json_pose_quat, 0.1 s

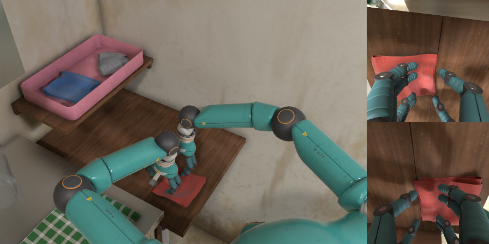R 575 74 858, 3 16 -99, -73 -67 -13, 41, tips 0 -30 145, 12 29 147, -12 29 147. L 518 142 859, 16 3 -99, 73 67 14, 42, tips 0 30 145, 12 -29 147, -12 -29 147. Base. Camera -220 314 1848, 69 -23 -68, -29 -96 2
{"right": {"position": [0.575, 0.074, 0.858], "rotation": [0.079, -0.914, 0.397, 0.018], "gripper": 0.041, "thumb": [0.000, -0.030, 0.145], "index": [0.012, 0.029, 0.147], "middle": [-0.012, 0.029, 0.147]}, "left": {"position": [0.518, 0.142, 0.859], "rotation": [0.068, 0.403, 0.912, 0.048], "gripper": 0.042, "thumb": [0.000, 0.030, 0.145], "index": [0.012, -0.029, 0.147], "middle": [-0.012, -0.029, 0.147]}, "base": [0.000, 0.000, 0.000]}

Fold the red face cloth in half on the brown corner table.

{"right": {"position": [0.579, 0.078, 0.859], "gripper": 0.042, "thumb": [0.000, -0.029, 0.145]}, "left": {"position": [0.522, 0.146, 0.860]}}
